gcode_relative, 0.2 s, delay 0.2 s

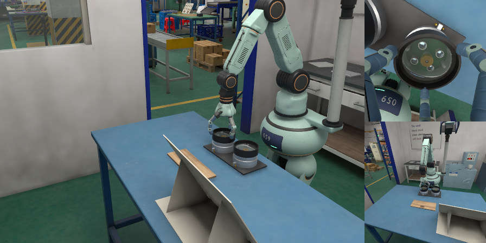R 358 -34 100, 0 1 -100, -1 -100 -1, 101, tips 0 -56 147, 53 29 146, -52 29 146. Base. Camera 1201 1089 749, -44 -81 -39, -88 48 0

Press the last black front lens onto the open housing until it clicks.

G91 G1 X-0.5 Y-0.3 Z-4.6 A0.0 B0.0 C0.0 S86.1
